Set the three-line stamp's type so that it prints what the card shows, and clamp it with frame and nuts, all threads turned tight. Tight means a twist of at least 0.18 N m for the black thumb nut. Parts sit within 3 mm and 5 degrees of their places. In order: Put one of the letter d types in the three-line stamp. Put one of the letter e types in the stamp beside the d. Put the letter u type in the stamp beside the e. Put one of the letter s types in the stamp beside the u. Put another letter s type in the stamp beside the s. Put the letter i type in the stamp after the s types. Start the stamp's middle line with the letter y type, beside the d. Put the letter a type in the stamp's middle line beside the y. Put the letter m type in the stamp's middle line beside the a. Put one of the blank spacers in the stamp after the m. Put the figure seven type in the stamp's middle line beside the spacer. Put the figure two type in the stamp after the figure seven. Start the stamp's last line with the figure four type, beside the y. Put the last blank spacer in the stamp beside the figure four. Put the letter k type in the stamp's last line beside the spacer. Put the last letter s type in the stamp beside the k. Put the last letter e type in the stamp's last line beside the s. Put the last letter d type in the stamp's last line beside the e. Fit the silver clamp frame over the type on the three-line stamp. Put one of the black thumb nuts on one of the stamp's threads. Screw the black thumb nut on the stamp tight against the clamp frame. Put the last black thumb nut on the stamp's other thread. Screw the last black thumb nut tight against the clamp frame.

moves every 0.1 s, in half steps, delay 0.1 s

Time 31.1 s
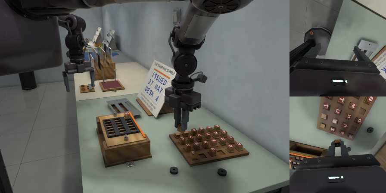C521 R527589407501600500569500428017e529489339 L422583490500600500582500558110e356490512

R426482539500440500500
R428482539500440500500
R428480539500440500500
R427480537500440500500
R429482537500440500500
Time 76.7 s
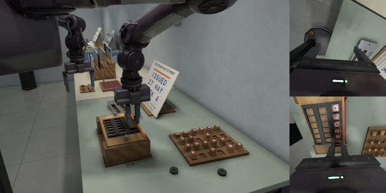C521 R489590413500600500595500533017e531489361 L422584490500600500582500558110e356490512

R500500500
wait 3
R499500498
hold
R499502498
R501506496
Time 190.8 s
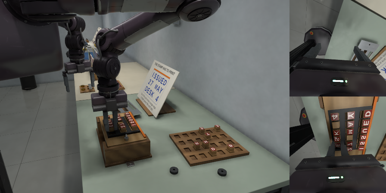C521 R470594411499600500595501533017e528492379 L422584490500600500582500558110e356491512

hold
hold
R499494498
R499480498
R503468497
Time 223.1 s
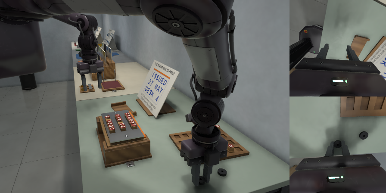C521 R537609367500600501594500534023e511494313 L437583488500600500584500554060e371488509

R467454517498434499500e501486496
R464466520500412500500
R461474524500404500500
R460480521500402500500
R461480524500400500500
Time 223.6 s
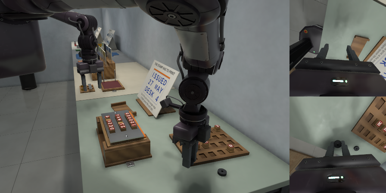C521 R528598372500600500555500583023e510492310 L437583488500600500584500554060e371488509

R460482521500400500500
R459484523500402500500e513494519
R459484523500402500500e512490521
R459482523500400500500e512492521
R460484521500400500500e512492521
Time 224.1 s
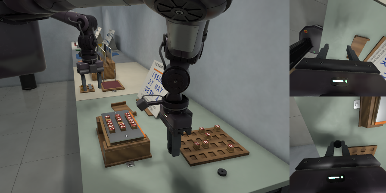C521 R518593379500600500464500593023e512490313 L437583488500600500584500554060e371488509

R460484521500402500500
R459484523500402500500
R459484523500400500500
R459484523500400500500
R459484523500402500500e516486536
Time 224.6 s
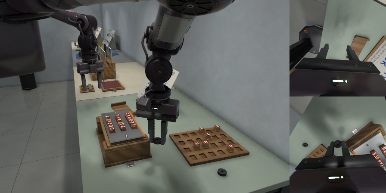C521 R507589385500600500403500524023e515489318 L437583488500600500584500554060e371488509

R462484522500402500500e515486538
R462484522500400500500e515484540
R460484521499402502500
R460484521499404502500
R460488521500408500500
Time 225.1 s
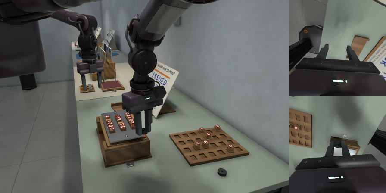C521 R497585391500600500424500435023e518485328 L437583488500600500584500554060e371488509

R460490521500418500500
R457496522500438500500
R457504524500464500500
R465512518502484501500e506496556
R482518509e502502534
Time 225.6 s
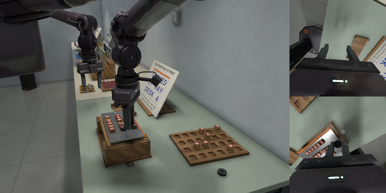C521 R486583398500600500480500402023e522484342 L437583488500600500584500554060e371488509

R495518503e501510511
R499514497500500500500e501514504
R499508497e501508504
R498506499e501504504
R498504499e501502504
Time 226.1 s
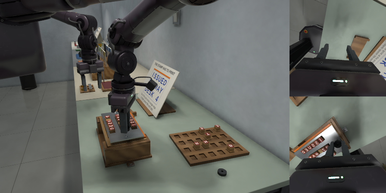C521 R484588399500600500483500401023e522485346 L437583488500600500584500554060e371488509

R498502499
hold
hold
hold
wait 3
R501502498
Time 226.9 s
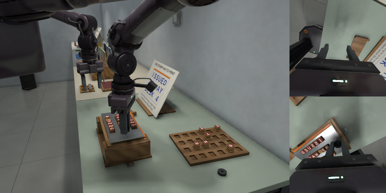C521 R483588399500600500483500402023e522485347 L437583488500600500584500554060e371488509

R502506501
R502508501
R500508500
R498510499
R497510497
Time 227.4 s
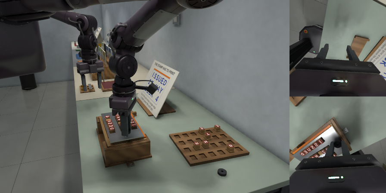C521 R484590400500600500483500402023e522486347 L437583488500600500584500554060e371488509

R497508497
R498506499
R500506500
R501504498
hold
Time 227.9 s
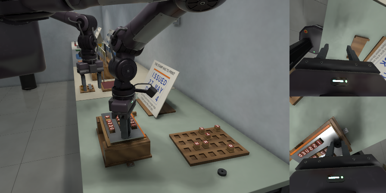C521 R484592399500600500483500401023e522488348 L437583488500600500584500554060e371488509

R500504500
hold
R501500498
hold
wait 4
R500500500500546500500
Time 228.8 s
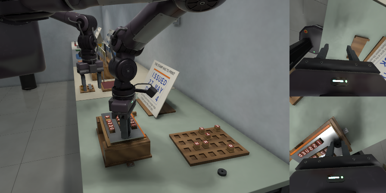C521 R484592399500600500483500401023e522488348 L436583488500600500584500554060e371488509

R500500500500592500500
R500500500500608500500
R500500500500610500500e501512496
R501500498500610500500
R499500497500608500500
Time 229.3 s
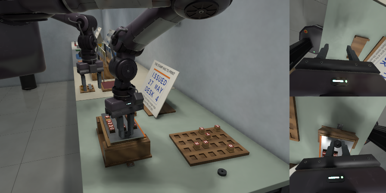C521 R484593400500600500414500450023e522491346 L437583488500600500584500554060e371488509

R499500497500608500500e499508497
R499500497500608500500
R499500497500608500500
R499500497500610500500
R498500499500610500500e501508498
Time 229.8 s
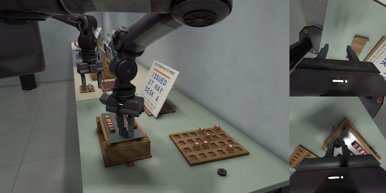C521 R484593400500600500413500549023e522494344 L437583488500600500584500554060e371488509

R498500499500608500500
R498500499500608500500
R498500499500610500500e501506498
R498500499500610500500
R498500499500608500500
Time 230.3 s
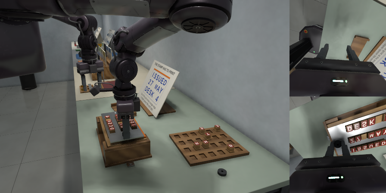C521 R484593399500600500499500600023e522496343 L437583488500600500584500554060e371488509

R498500499500608500500
R498500499500608500500
R498500499500610500500e500504500
R497500501500610500500
R497500501500610500500
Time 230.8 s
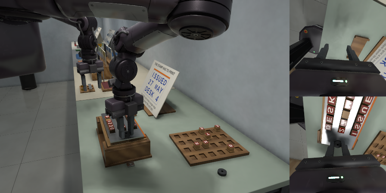C521 R484593399500600500585500552023e521499341 L437583488500600500584500554060e371488508

R498500499500610500500
R498500499500608500500e499504502
R498500499500608500500
R500500500500610500500
R500500500500602500500
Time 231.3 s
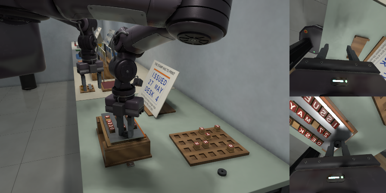C521 R484593399500600500588500452023e521501341 L437583488500600500584500554060e371488508

R500500500500562500500
R500500500500522500500
hold
hold
R500500500500498500511
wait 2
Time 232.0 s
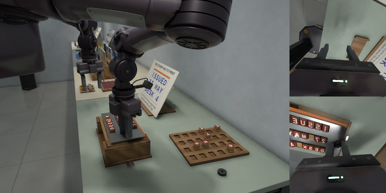C521 R484593399500600500563500423023e521502340 L437583488500600500584500554060e371488509

hold
R498498499500492500500
R497498497500452500500
R497498497500410500500e502490507
R498500499500394500500
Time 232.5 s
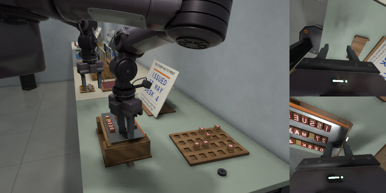C521 R484593400500600500575500434034e521502340 L437583488500600500584500554060e371488509

R500500500500390500500
R499500497500390500500e503490505
R499498497500390500500
R498498499500390500500
R498498499500390500500e501490509
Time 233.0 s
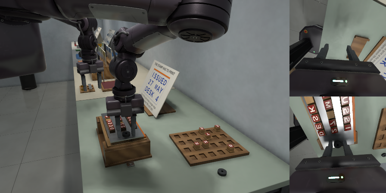C521 R484593399500600500595500531034e521499342 L437583488500600500584500554060e371488509

R498498499500390500500
R498500499500390500500
R499500497500390500500
R499498497502388501500e501484504
R498498499502388501500
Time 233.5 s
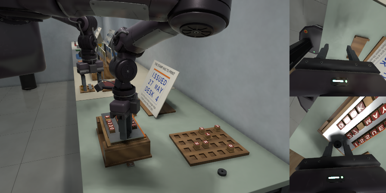C521 R484593400500600500520500598034e522498343 L437583488500600500584500554060e371488509

R500498500501390498500
R498500499501390498500
R498500499500390500500
R499498497500390500500e502484507
R499498497500390500500
